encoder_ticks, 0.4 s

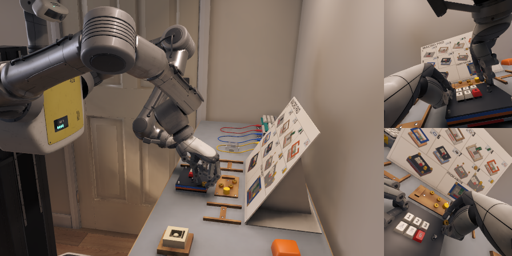R joints 109 42 -111 105 -114 58 -78, 604 -68 43, -1 -1 -100, 100 -10 -1, 13, tips 16 36 134, 26 67 136, 6 64 136, -11 44 70. L joints 111 24 -126 128 -163 92 -9, 575 48 36, 57 -29 -77, -82 -21 -53, 0, tips 19 -52 129, 25 -62 135, 7 -64 135, -11 -45 64. Torso joints 649. Base. Camera 707 -917 481, -16 94 -30, 98 18 2
3287,2522,790,3239,750,2713,1162,13,16,36,134,26,67,136,6,64,136,-11,44,70,3307,2322,611,3508,192,3093,1942,0,19,-52,129,25,-62,135,7,-64,135,-11,-45,64,649,0,0,2048

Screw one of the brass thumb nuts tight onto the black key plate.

3281,2564,780,3256,716,2603,1038,0,17,46,132,25,62,134,6,58,133,-10,44,70,3301,2321,609,3501,191,3082,1942,0,17,-44,133,25,-59,134,7,-60,134,-11,-45,64,649,0,0,2048
